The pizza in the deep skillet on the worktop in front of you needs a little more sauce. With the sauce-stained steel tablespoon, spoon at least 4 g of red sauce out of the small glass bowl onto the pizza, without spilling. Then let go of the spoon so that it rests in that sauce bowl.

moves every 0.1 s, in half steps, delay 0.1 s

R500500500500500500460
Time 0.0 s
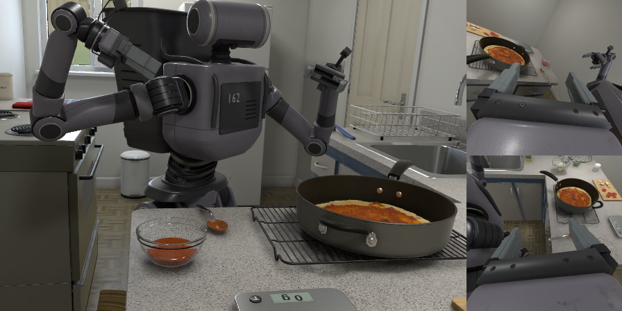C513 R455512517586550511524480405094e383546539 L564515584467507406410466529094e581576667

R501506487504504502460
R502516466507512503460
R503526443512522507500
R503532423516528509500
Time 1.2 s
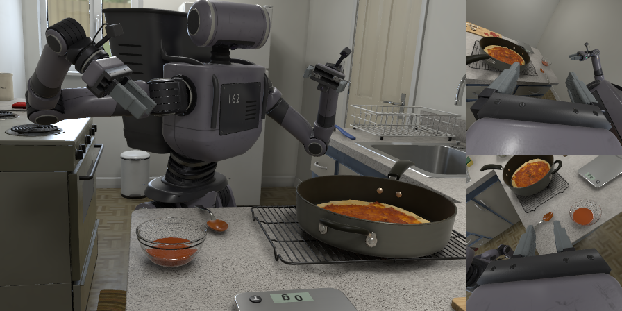C513 R456531477575565487475509404038e383536536 L564515584467507406410466529094e581577667

R505538415518534510500
R503544414518532510500
R503546414518532510500
R503550414518532510500
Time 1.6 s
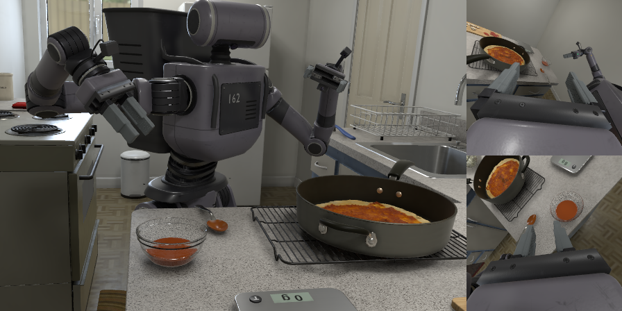C513 R457540459565573479452518414038e386530528 L564515584467507406410466529094e581577667

R504554417518532510500
R504560417518532510500
R504566417518532510500
R503570418518532510500
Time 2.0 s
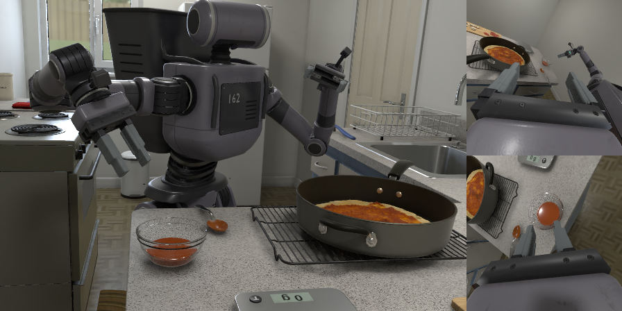C513 R457552441554580476433524430038e393526517 L564515584467507406410466529094e581577667

R503564429516528509500
R504550447512520507500
R502528470507512505500
R500510489
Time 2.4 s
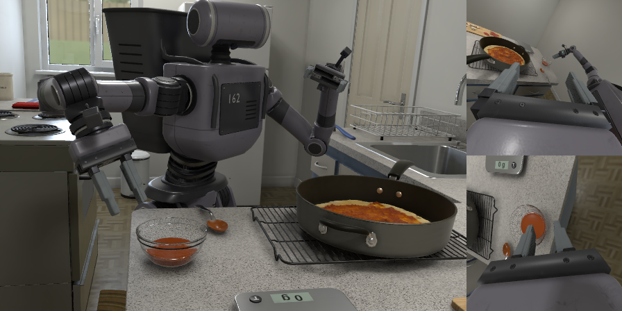C513 R457565428545586476420526446038e402526507 L564515584467507406410466529094e581577667

hold
hold
R502502501
R507518503
R512536507
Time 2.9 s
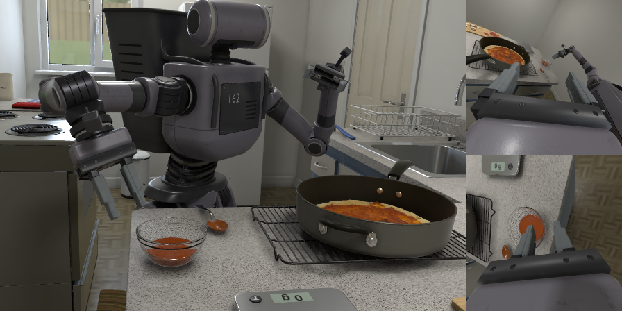C513 R457565428544586475419526447038e403527506 L564515584467507406410466529094e581577667

R519550506499500497500
R521554503
R521546498
R518534493
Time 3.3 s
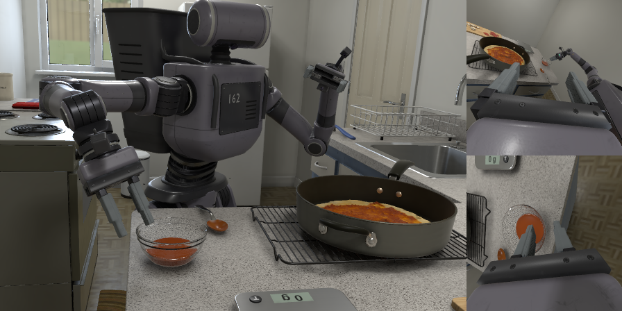C513 R460575429545586475420526447038e403527506 L564515584467507406410466529094e581577667

R510520493
R503506497
hold
hold
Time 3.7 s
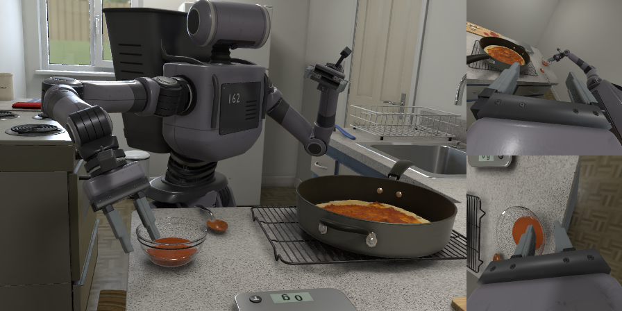C513 R463579428545586475420526447038e405527505 L564515584467507406410466529094e581577667

R499500502499500502462
R497500501
hold
hold
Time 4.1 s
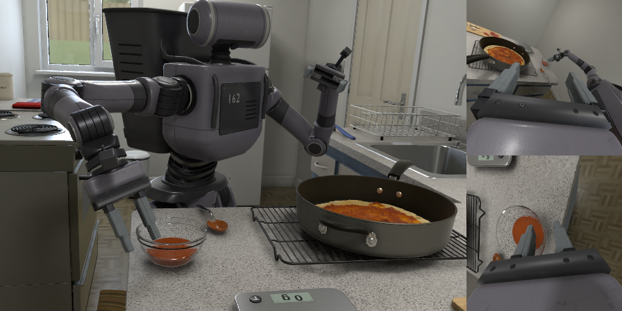C513 R463579428544586474419525446026e404527505 L564515584467507406410466529094e581577667

R500502500502500501500
R500500500
R500486500
R500466504
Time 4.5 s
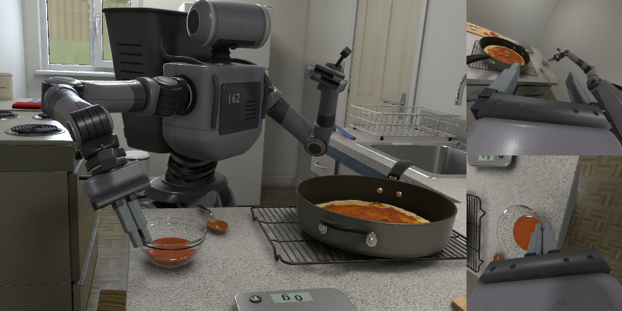C513 R463579428544586475420526447006e405527505 L564515584467507406410466529094e581577667

R513442519498496499500
R530430537499490497500e490500507
R547450558501484498500e490504507
R559478574501480498500
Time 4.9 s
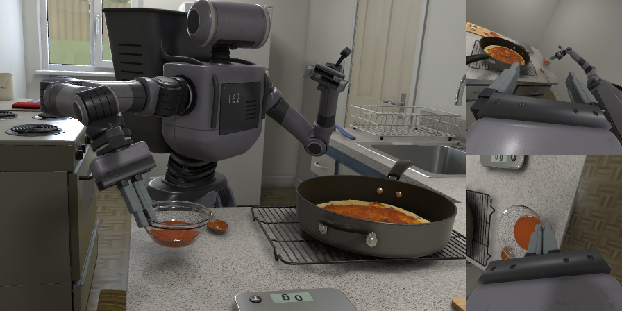C513 R466569432544586476421525444006e403527506 L564515584467507406410466529094e581576667

R565496581500478500500
R566498584501478498500
R566500584501478498500
R566498584501478498500
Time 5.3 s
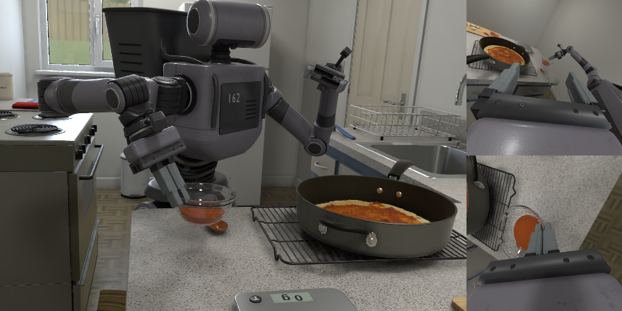C513 R479567448547586483430525433006e402527508 L564515584467507406410466529094e581576667

R567498582502478501500
R567498582502478501500
R564500583501478498500
R565498581501478498500
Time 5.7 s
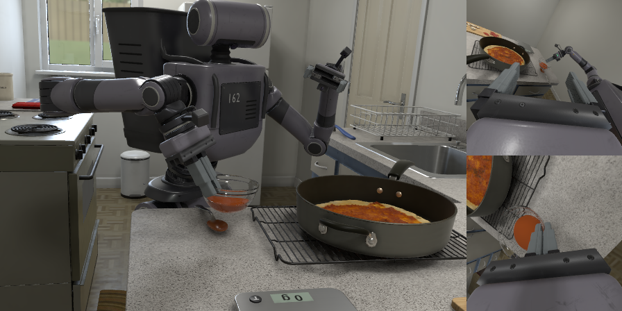C513 R493567465549587491442525422006e404526506 L564515584467507406410466529094e581576667

R566504577501478498500
R566510568502480501500
R552516540503488499500
R533520510501494498500
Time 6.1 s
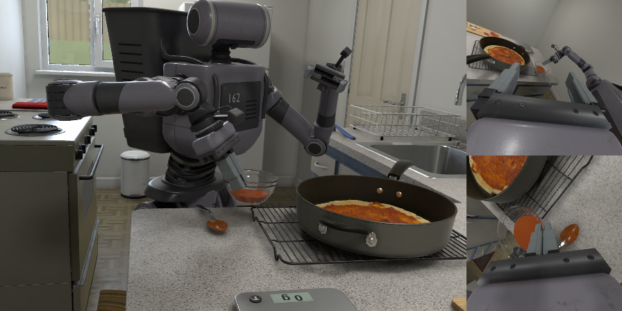C513 R507568481550587499455525414006e410528501 L564515584467507406410466529094e581576667

R512514497
R503504497
hold
hold
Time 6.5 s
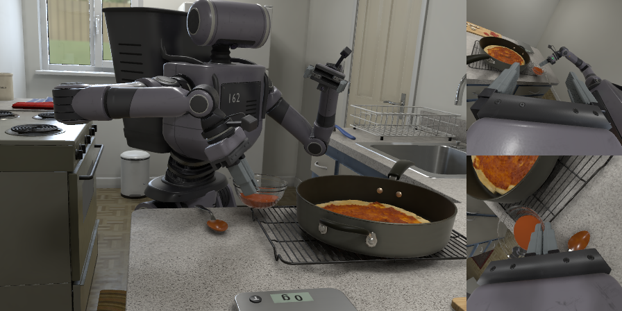C513 R511571483551586500457525413006e413529499 L564515584467507406410466529094e581576667

hold
R503498499
R507498499
R511500500503500499500
R511500500
R510500498
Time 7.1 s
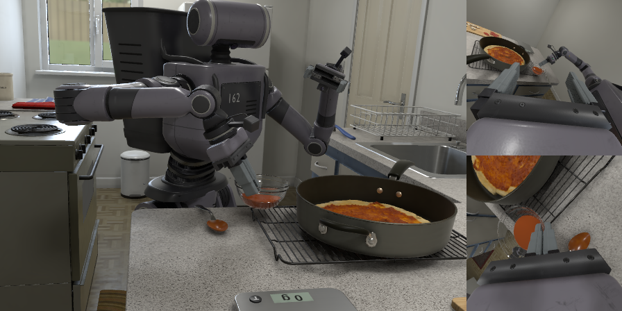C513 R512572482551586500457525413006e415529498 L564515584467507406410466529094e581576667

R510498498
R510498498
R511500500
R509500500
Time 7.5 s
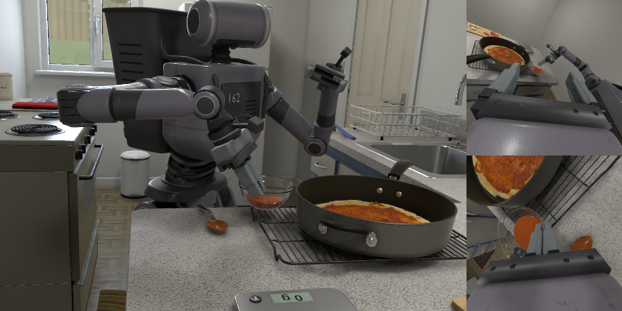C513 R514572482551586501457526413006e417530497 L564515584467507406410466529094e581576667

R509500500
R510502498
R507504499
R503506499
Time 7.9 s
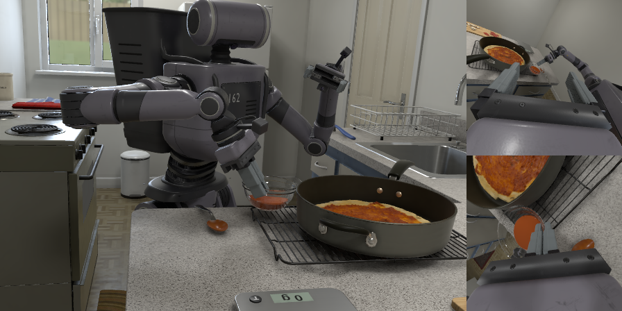C513 R517572482551586501457526413006e419531496 L564515584467507406410466529094e581576667

R500508500
R500508500
R500508500
R500498500
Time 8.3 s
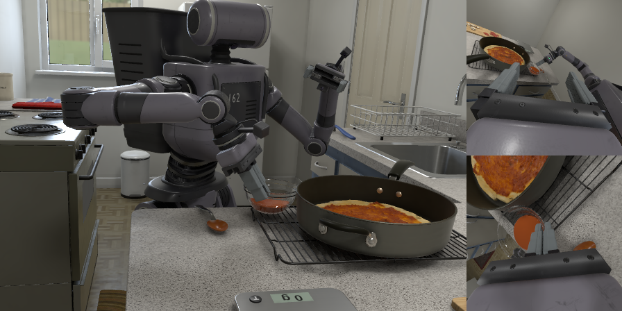C513 R517574482551586501457526413006e419531496 L564515584467507406410466529094e581576667

hold
hold
hold
hold
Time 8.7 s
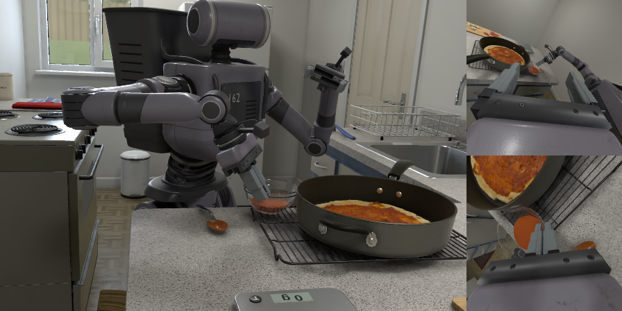C513 R517574482551586501457526413006e419531496 L564515584467507406410466529094e581576667

hold
R500500500500500500528
hold
hold
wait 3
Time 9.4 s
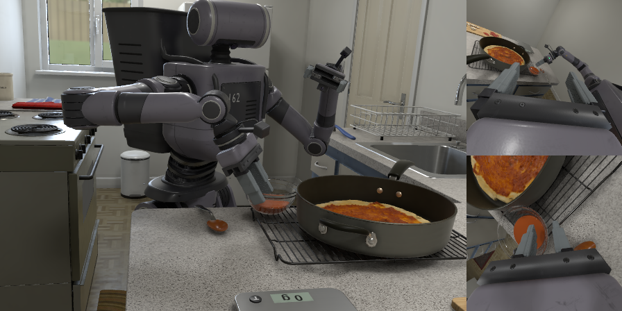C513 R517574482551586501457526413034e419531496 L564515584467507406410466529094e581576667

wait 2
R499498502
R491478500
R482454501500502500500
R469446506498510504500
R459454515499522508500
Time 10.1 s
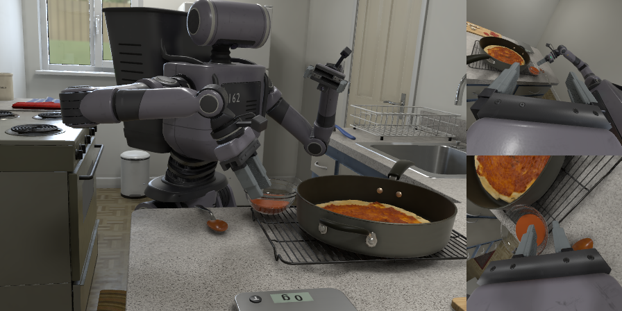C513 R515569482551586500457526414034e418530496 L564515584467507406410466529094e581576667

R456472520499532513500
R458490521498536514500
R460498522498536514500
R459498524498536514500
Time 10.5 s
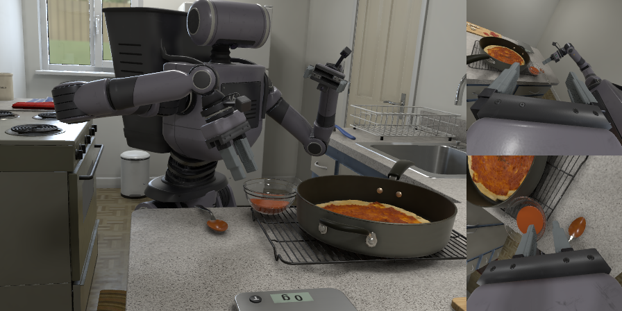C513 R507563485543590489438520424034e414528499 L564515584467507406410466529094e581576667

R457498523498538514500
R456500525498538514500
R458508525498538514500
R459520524498536514500
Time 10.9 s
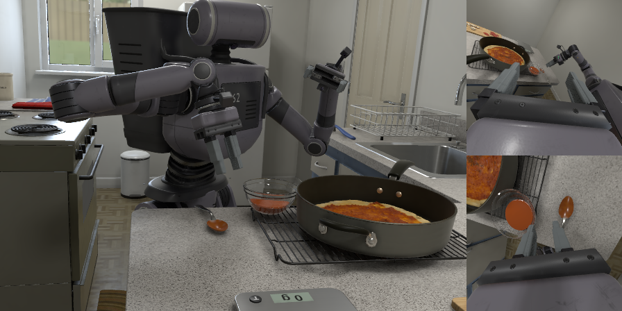C513 R498562490529593478418512443034e412528499 L564515584467507406410466529094e581576667

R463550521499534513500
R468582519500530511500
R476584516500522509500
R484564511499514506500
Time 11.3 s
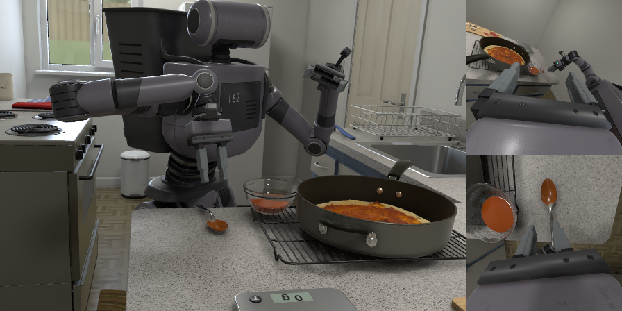C513 R490572495514595471406503465034e412528500 L564515584467507406410466529094e581576667

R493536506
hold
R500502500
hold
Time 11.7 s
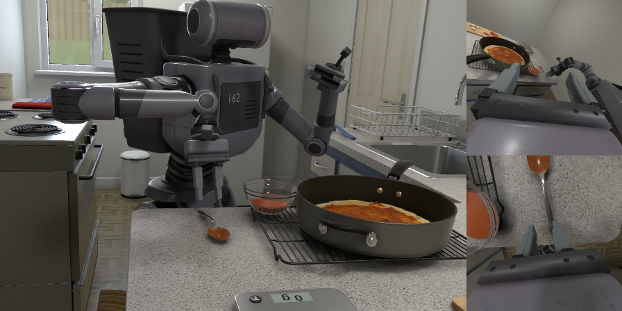C513 R487581497509595470404500471034e412529500 L564515584467507406410466529094e581576667

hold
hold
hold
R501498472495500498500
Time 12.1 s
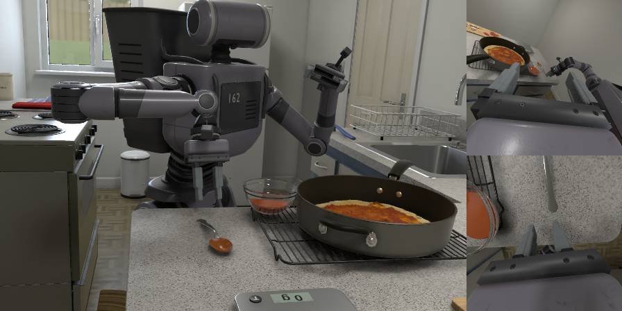C513 R487581497509595470404500471034e412529500 L564515584467507406410466529094e581576667

R503498444486498496500
R503498418481496494500
R504496406477496492500
R502496416479496493500
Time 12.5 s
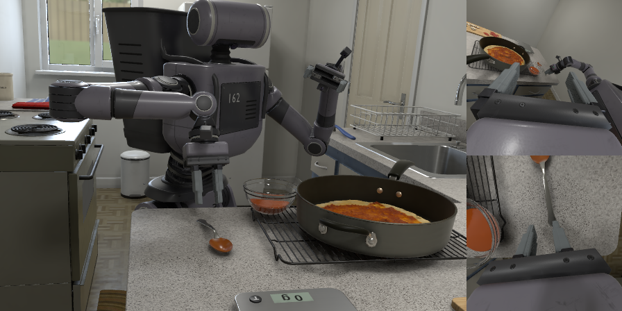C513 R488581486512592463405500469034e410528501 L564515584467507406410466529094e581576667

R501498437485496495500
R501498468
R500498489496500498500
hold
